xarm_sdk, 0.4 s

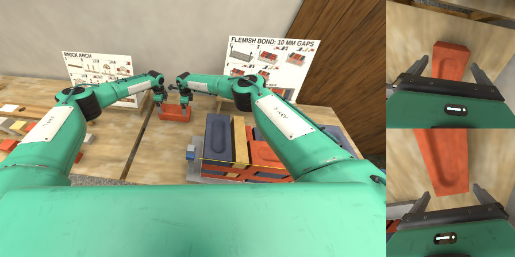R 723 38 99, 0 0 -100, 99 -13 -1, 110. L 746 195 96, 0 0 -100, 99 -14 0, 110. Base. Head -1 56. Camera 128 0 735, 56 -1 -83, -1 -100 0
right.set_servo_cartesian([722.9, 38.2, 98.6, -179.7, -0.2, 82.3])
right.set_gripper_position(850)
left.set_servo_cartesian([746.2, 195.5, 96.1, -179.9, -0.1, 82.1])
left.set_gripper_position(846)
base.move(0.0, 0.0, 0.0)
head.move(-0.8, 55.9)

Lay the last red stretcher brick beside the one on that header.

right.set_servo_cartesian([724.3, 38.6, 56.4, -179.9, -0.2, 82.4])
left.set_servo_cartesian([747.3, 195.7, 55.0, -180.0, -0.2, 82.1])
left.set_gripper_position(850)
base.move(0.1, 0.0, 0.0)
